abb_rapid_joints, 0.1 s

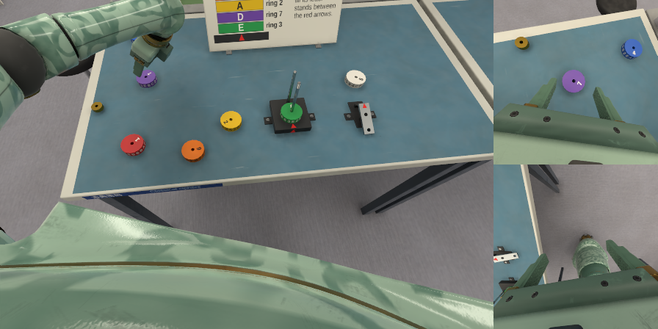R joints 130 92 -125 124 -127 108 -124, 340 -423 187, 0 0 -100, -84 -54 0, 110. L joints 74 36 -80 66 79 -113 149, 589 402 76, 10 56 -82, 98 -17 0, 70. Torso joints 348. Base. Head 12 64. Camera 123 13 543, 42 9 -90, 22 -98 0
T_ROB_R: MoveAbsJ [129.5,91.6,-125.1,124.3,-126.5,108.0,-124.2], vmax, fine, tool0;
T_ROB_R: g_MoveTo 110.0;
T_ROB_L: MoveAbsJ [73.6,35.9,-79.8,66.2,79.2,-113.0,149.4], vmax, fine, tool0;
T_ROB_L: g_MoveTo 70.1;
Set_torso [347.9];
Set_base [0.0,0.0,0.0];
Set_head [12.5,64.2];

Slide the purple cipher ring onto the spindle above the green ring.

T_ROB_R: MoveAbsJ [129.5,91.5,-125.1,124.3,-126.5,108.0,-124.2], vmax, fine, tool0;
T_ROB_L: MoveAbsJ [72.8,35.8,-79.9,65.0,77.9,-111.1,148.2], vmax, fine, tool0;
T_ROB_L: g_MoveTo 80.1;
Set_base [0.2,0.1,0.0];
